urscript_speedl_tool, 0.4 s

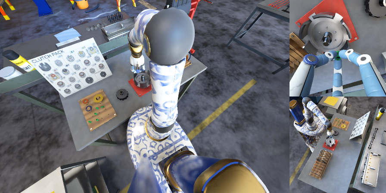R -48 524 489, -2 99 12, -90 -7 43, 6, tips 0 -10 147, 10 6 147, -10 6 146. Base. Camera 689, 0 88 47, 100 0 0

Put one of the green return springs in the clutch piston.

speedl(in_tool([-0.071, -0.037, 0.099, -0.03, -0.02, 0.00]), a=5)
rq_move(255)
set_thumb([0.000, 0.000, 0.000])
set_index([0.000, 0.000, 0.000])
set_middle([0.000, 0.000, 0.000])
set_base([0.000, 0.000, 0.000])
